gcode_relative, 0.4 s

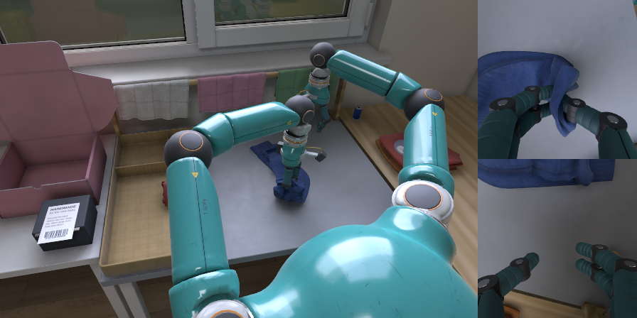R 572 -375 97, 0 -2 -100, 100 3 0, 45, tips 0 -32 145, 12 31 147, -12 31 146. L 415 -157 63, -4 5 -100, -61 79 6, 0, tips 0 7 141, 12 -9 144, -12 -7 143. Base. Camera -66 301 721, 64 -39 -65, -52 -85 0

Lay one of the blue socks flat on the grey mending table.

T1 G91 G1 X-18.0 Y-31.9 Z5.8 A0.0 B0.0 C0.0 S45.0
T2 G91 G1 X10.2 Y-11.1 Z4.7 A0.9 B0.7 C0.0 S0.0
